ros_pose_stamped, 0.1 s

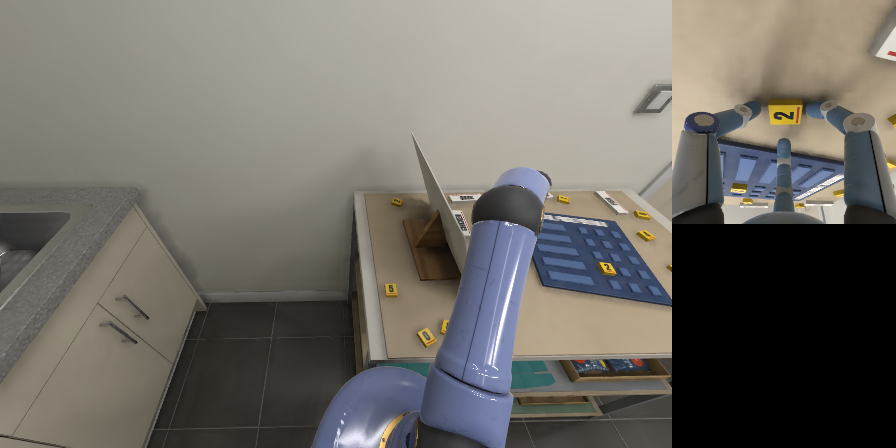R 568 -363 28, 4 -20 -98, 93 -34 11, 56, tips 0 -38 146, 32 19 147, -28 16 146. Base. Camera 21 152 681, 70 1 -71, 1 -100 0
pose: {position: {x: 0.5680, y: -0.3633, z: 0.0280}, orientation: {x: 0.817, y: 0.567, z: -0.040, w: 0.095}}
gripper: {position: 0.0557}
thumb: {thumb_x: 0.0000, thumb_y: -0.0380, thumb_z: 0.1462}
index: {index_x: 0.0318, index_y: 0.0187, index_z: 0.1469}
middle: {middle_x: -0.0281, middle_y: 0.0164, middle_z: 0.1459}
base: {forward: 0.0000, left: 0.0000, turn_left: 0.000}

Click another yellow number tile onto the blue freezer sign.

pose: {position: {x: 0.5674, y: -0.3629, z: 0.0427}, orientation: {x: 0.820, y: 0.563, z: -0.041, w: 0.095}}
gripper: {position: 0.0567}
thumb: {thumb_x: 0.0000, thumb_y: -0.0384, thumb_z: 0.1469}
index: {index_x: 0.0291, index_y: 0.0169, index_z: 0.1469}
middle: {middle_x: -0.0292, middle_y: 0.0169, middle_z: 0.1461}
